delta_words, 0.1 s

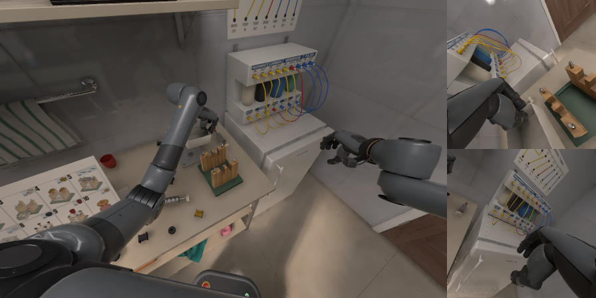R 363 402 356, 1 97 26, 1 -26 97, 38, tips 17 19 123, 26 74 125, 6 74 124, -15 74 121. L -69 454 531, -13 99 6, -86 -8 -50, 0, tips 16 -40 123, 24 -52 125, 6 -53 123, -14 -43 56. Base. Camera 650, 0 73 68, 100 0 0

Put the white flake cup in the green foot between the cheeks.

R right 0 open 1t500500501i500500500m500499500r500500500 L right 40 up 9 near 31 tipnear 1t508460477i498527486m500518489r500500500
